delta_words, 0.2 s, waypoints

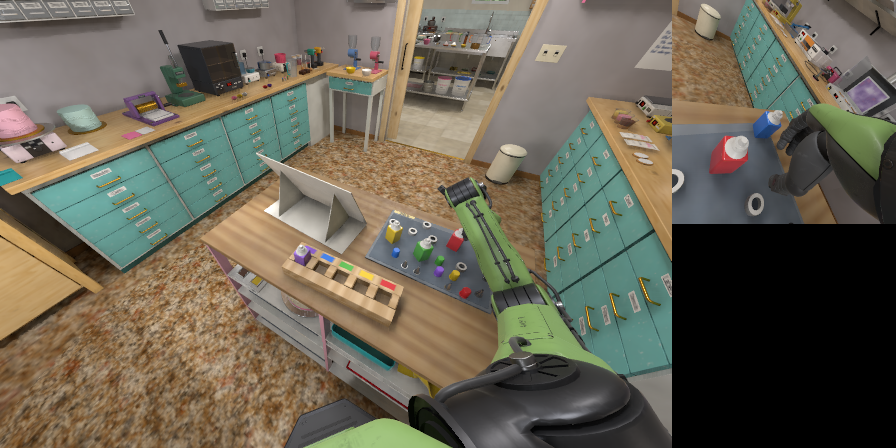R 443 541 474, 11 99 -8, 97 -9 24, 36, tips 15 21 124, 24 73 125, 6 72 125, -10 41 66. Base. Head -17 46. Camera 682, 0 72 70, 100 0 0

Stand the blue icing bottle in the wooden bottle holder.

R right 47 away 19 tipaway 1 cw 8 tipleft 3 open 1t500499500m500500500r500500500 B500500500
